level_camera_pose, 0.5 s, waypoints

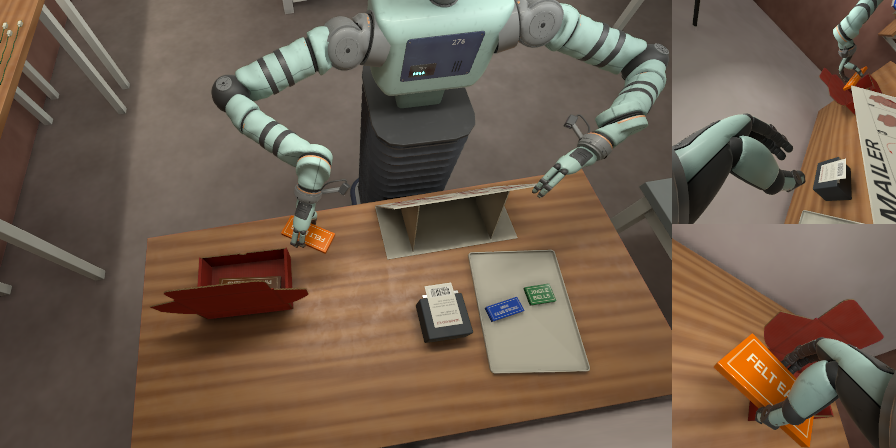R -107 837 374, 0 100 0, -44 0 -90, 54, tips 13 6 105, 18 72 105, 3 73 105. L 443 714 422, -40 87 -30, 65 49 57, 26, tips 13 -20 105, 18 -59 105, 3 -59 106. Base. Camera 1053, -4 90 43, 100 4 0
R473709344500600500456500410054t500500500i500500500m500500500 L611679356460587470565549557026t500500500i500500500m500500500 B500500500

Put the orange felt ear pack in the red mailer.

R433730326500600500498500400039t500509500i500493500m500499500 L611678356461587470565549557026i500501500
